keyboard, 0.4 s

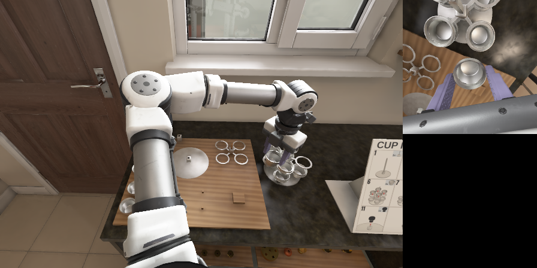R 239 480 412, -1 100 1, 59 1 -81, 52. Base. Head -15 43. Camera 635, 0 68 73, 100 0 0

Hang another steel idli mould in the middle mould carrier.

> d81 r14 s10 e11 x10
